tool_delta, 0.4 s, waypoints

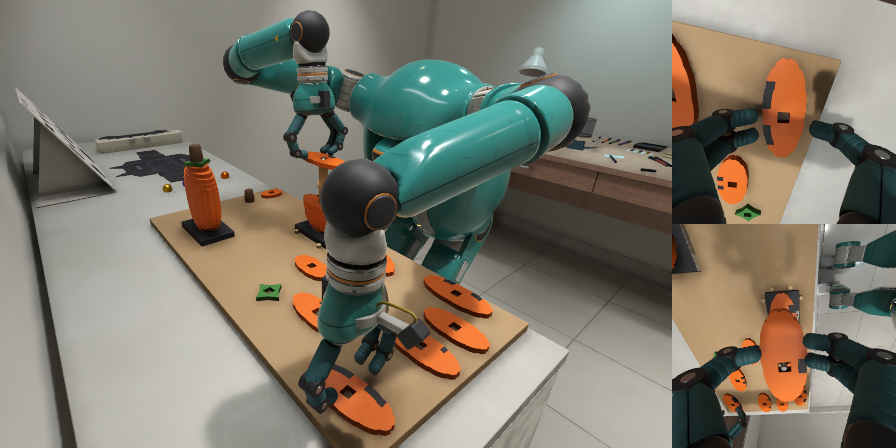R -37 216 762, 5 100 -6, 79 0 61, 42, tips 0 -31 130, 12 26 131, -12 29 131. L 22 362 312, -1 100 0, -67 -1 -74, 51, tips 0 35 132, 12 -33 132, -12 -34 133. Base. Camera 1206, 1 44 90, 100 -1 0

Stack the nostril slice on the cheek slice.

R503501538500500500485t500512495i500491497m500489496 L500500500500500500501t500500499i500500500m500500500 B500500500
